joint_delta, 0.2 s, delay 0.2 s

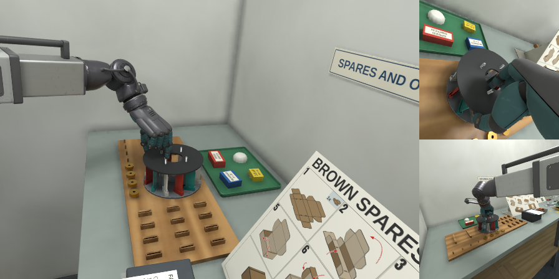R joints -13 84 106 -34 -71 73, 696 59 945, 0 3 -100, 61 -80 -3, 28, tips 16 12 122, 15 79 123, 7 32 70, -8 29 64, -17 30 57. Torso joints 705. Base. Camera 439 -605 1335, 49 76 -43, 86 -50 9

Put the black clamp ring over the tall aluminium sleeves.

R500499500498501501506t500495500i500504500m500500500r500500500l501500500
